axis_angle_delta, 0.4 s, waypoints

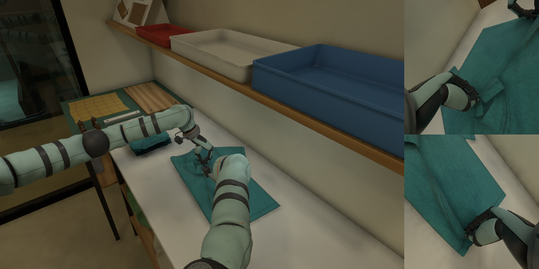R 655 -52 22, -50 0 -87, 86 -9 -49, 0, tips 13 38 102, 18 46 105, 1 42 104. L 745 198 23, -18 0 -98, -82 55 15, 0, tips 15 -38 103, 18 -48 105, 3 -41 102. Base. Camera 373 -345 609, 47 67 -57, 82 -58 -1

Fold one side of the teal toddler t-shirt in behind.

right position: 0.6 -0.1 -0.1; rotation: 0.01 -1.00 0.00 13.6; gripper: 0.0; thumb: 0.5 2.9 -1.8; index: -0.1 -2.4 -1.3; middle: 0.3 -0.9 -0.5
left position: -0.1 -0.1 -0.3; rotation: -0.03 -1.00 0.00 5.7; thumb: 0.2 -2.9 -1.8; index: -0.3 2.4 -1.3; middle: 0.1 0.6 -0.3
